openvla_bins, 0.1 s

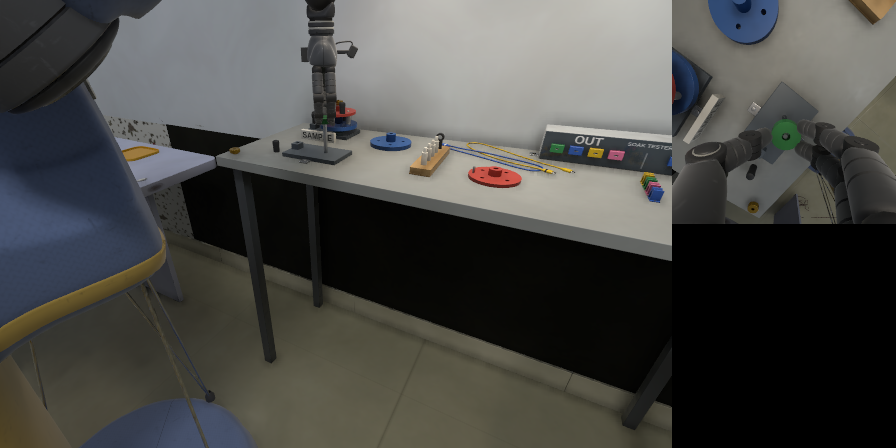R -31 -282 898, 2 88 48, 9 47 -88, 30, tips 0 -27 176, 15 26 178, -15 26 178. Base. Camera 1152, -2 -87 -48

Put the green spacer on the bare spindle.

128 137 134 128 128 128 25 128 128 128 128 128 128 128 128 128 128 128 128
